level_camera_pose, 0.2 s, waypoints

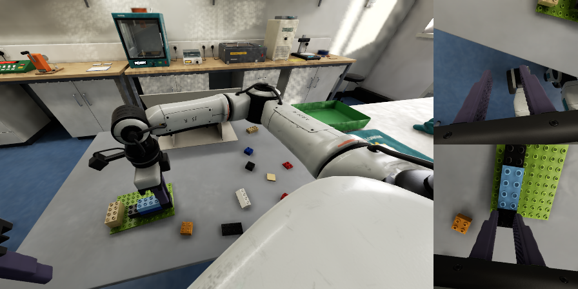R -164 412 233, 0 100 0, -30 0 95, 25. L -329 343 24, 0 100 0, 78 0 63, 45. Base. Head -39 41. Camera 494, 0 66 75, 100 0 0
R459603308500600500470500595025 L418586256500600500578500563045 B500500500 E500500

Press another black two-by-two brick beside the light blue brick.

R459603308500600500470500595045
